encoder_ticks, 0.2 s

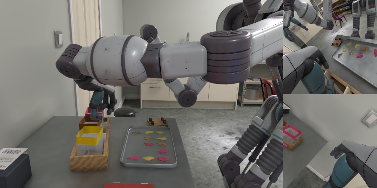R joints 52 8 -5 125 8 -115 9, 667 -190 209, 0 0 -100, 100 0 0, 119, tips 21 -14 152, 30 130 154, 6 130 155. L joints 100 38 -79 69 115 -89 -93, 772 197 116, -1 0 -100, 53 85 0, 22, tips 24 -28 133, 25 -87 135, 9 -54 92. Torso joints 464. Base. Camera 713 1006 418, -10 -96 -26, -99 10 0
2641,2136,1993,3474,2134,742,2154,119,21,-14,152,30,130,154,6,130,155,3180,2475,1148,2827,3361,1036,992,22,24,-28,133,25,-87,135,9,-54,92,464,0,0,2048

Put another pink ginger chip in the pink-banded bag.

2642,2137,1994,3474,2134,741,2154,119,21,-14,152,30,130,154,6,130,155,3149,2561,1149,2970,3362,1124,1091,22,24,-28,133,25,-87,135,9,-54,92,463,0,0,2048
